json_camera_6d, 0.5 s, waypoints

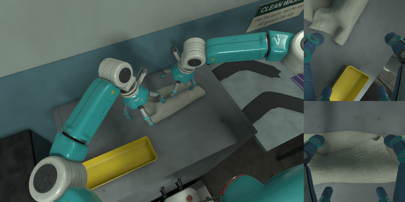R 100 -76 815, -14 34 93, 93 38 1, 112, tips 0 -63 123, 63 0 123, 0 62 123, -62 0 124. L -19 29 704, 36 49 79, 88 -46 -12, 115, tips 0 64 124, 64 0 123, 0 -64 123, -64 0 123. Camera 771, 2 -51 -86
{"right": {"position": [0.100, -0.076, 0.815], "rotation": [0.348, -0.863, 0.365, 0.927, 0.376, 0.005], "gripper": 0.112, "thumb": [0.000, -0.063, 0.123], "index": [0.063, 0.000, 0.123], "middle": [0.000, 0.062, 0.123], "ring": [-0.062, 0.000, 0.124]}, "left": {"position": [-0.019, 0.029, 0.704], "rotation": [-0.303, -0.740, 0.600, 0.882, -0.457, -0.119], "gripper": 0.115, "thumb": [0.000, 0.064, 0.124], "index": [0.064, 0.000, 0.123], "middle": [0.000, -0.064, 0.123], "ring": [-0.064, 0.000, 0.123]}}

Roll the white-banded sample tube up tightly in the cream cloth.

{"right": {"position": [0.096, -0.074, 0.816], "rotation": [0.346, -0.871, 0.349, 0.931, 0.366, -0.008], "gripper": 0.112, "thumb": [0.000, -0.063, 0.123], "index": [0.062, 0.000, 0.123], "middle": [0.000, 0.063, 0.123], "ring": [-0.062, 0.000, 0.123]}, "left": {"position": [-0.011, 0.038, 0.679], "rotation": [0.036, -0.888, 0.459, 0.993, -0.021, -0.118], "gripper": 0.115, "thumb": [0.000, 0.064, 0.124], "index": [0.064, 0.000, 0.123], "middle": [0.000, -0.064, 0.123], "ring": [-0.064, 0.000, 0.123]}}
